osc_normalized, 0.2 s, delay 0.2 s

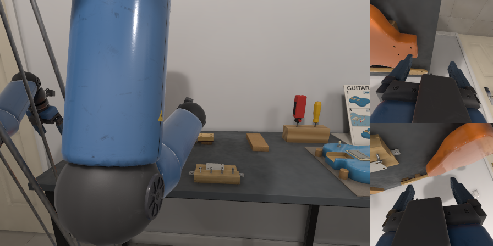R 423 -91 139, 67 49 -56, -48 86 19, 94. L 389 402 133, 38 14 -91, -16 98 9, 94. Base. Camera -196 -359 391, 90 33 -27, 34 -94 -2

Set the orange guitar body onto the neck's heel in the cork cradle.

[0.000, 0.000, 0.000, 0.000, 0.000, 0.000, -1.00, 0.000, 0.000, 0.000, 0.000, 0.000, 0.000, -1.00, 0.161, -0.110, 0.075]
